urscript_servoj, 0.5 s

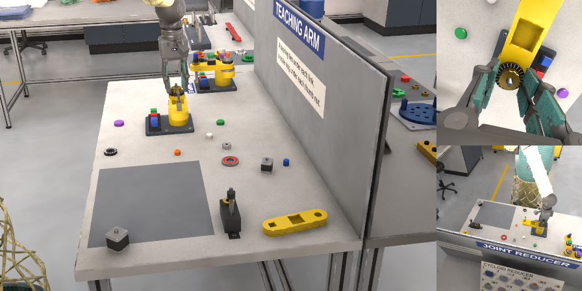R joints 132 -14 34 88 -23 -47 133, 723 192 137, 1 0 -100, -99 -11 -1, 39. Torso joints 659. Base. Camera 699 -1199 652, 9 88 -47, 99 -12 -2
servoj([2.3057, -0.2384, 0.5898, 1.5332, -0.4004, -0.8197, 2.3150])
rq_move(167)
set_torso([0.659])
set_base([0.000, 0.000, 0.0000])

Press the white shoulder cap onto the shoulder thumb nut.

servoj([2.3286, -0.1891, 0.6022, 1.5195, -0.4119, -0.8765, 2.2153])
